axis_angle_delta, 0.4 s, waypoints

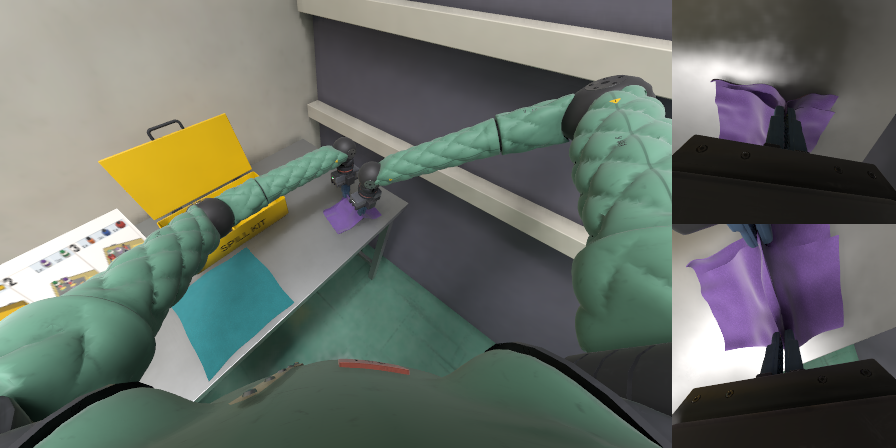R 724 -165 63, 11 5 -99, 44 -90 0, 5. L 829 -115 62, -11 -5 -99, 44 -90 0, 4. Base. Head -5 52. Camera 142 -10 754, 61 -5 -79, -9 -100 0

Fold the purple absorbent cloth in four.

right position: 0.9 -1.1 7.0; rotation: -0.36 0.93 0.00 0.1; gripper: 0.4
left position: 0.9 -1.1 7.0; rotation: 0.65 0.69 -0.33 0.1; gripper: 0.0
base: 0.0 0.0 0.0
